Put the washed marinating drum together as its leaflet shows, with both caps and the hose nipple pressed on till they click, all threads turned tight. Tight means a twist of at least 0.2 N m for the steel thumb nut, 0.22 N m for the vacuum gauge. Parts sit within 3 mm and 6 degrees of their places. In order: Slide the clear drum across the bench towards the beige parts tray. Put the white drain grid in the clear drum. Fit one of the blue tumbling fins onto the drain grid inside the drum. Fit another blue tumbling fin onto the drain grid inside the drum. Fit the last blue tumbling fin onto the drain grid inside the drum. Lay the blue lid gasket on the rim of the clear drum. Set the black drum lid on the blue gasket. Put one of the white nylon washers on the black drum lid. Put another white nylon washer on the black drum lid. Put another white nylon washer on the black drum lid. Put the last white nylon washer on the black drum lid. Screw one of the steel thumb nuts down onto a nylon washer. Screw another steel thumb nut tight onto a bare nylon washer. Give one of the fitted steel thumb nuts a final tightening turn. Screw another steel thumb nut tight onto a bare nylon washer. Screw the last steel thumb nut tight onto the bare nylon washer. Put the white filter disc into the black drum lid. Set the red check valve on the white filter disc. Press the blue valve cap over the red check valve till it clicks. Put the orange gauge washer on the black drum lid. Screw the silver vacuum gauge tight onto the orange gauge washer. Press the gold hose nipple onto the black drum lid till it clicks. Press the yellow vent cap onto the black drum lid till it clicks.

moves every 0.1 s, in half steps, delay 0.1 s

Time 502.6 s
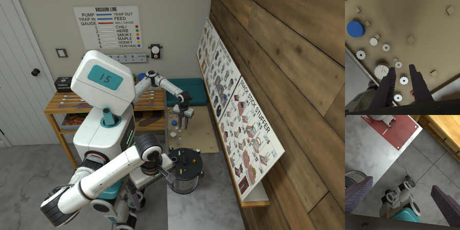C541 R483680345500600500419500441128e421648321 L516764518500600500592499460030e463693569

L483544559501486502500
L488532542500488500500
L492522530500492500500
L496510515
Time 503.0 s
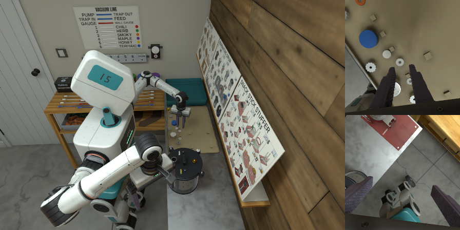C541 R483680345500600500419500441128e421648321 L512773529500600499595500469030e453696573

hold
L500500500
hold
L500504500
L500520500
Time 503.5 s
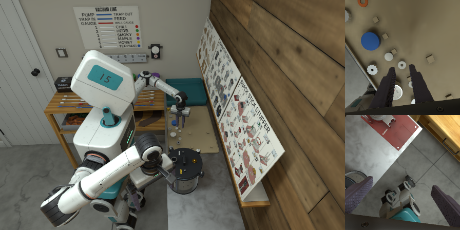C541 R483680345500600500419500441128e421648321 L512774530500600499595500470030e451696574

L499536498
L499542498
L499540498
L499530498
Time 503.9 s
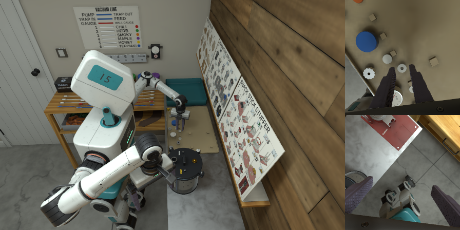C541 R483680345500600500419500441128e421648321 L512782530500600500595500470030e452697573

L500520500
hold
hold
L500500500502500499470
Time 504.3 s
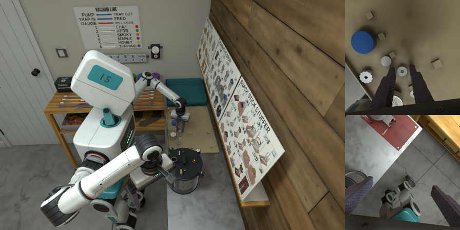C541 R483680345500600500419500441128e421648321 L512785530500600500595500470030e453698573

hold
hold
hold
hold
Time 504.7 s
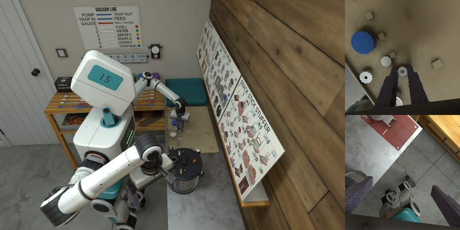C541 R483680345500600500419500441128e421648321 L512785530500600500595500470020e453698573

hold
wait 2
L500470497
L499438491
L497426468
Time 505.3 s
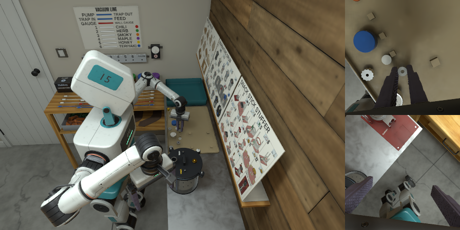C541 R484680345500600500419500441128e421648321 L512781529500600500595500470019e453698573

Re500500500 L494426443e523480491
L493430424
L492434415
L491436414
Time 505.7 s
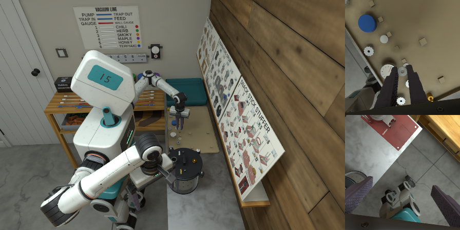C541 R483680345500600500419500441128e421648321 L510765516501600501595500470019e457694571

L492436413
L491438411
L491436411e559462456
L489436412e556452448
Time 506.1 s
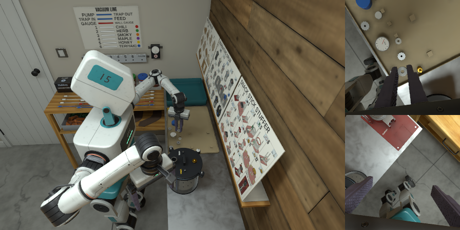C541 R483680345500600500419500441128e421648321 L508750497500600501595500470019e471688564

L491438411
L493442410
L492444408
L491450404
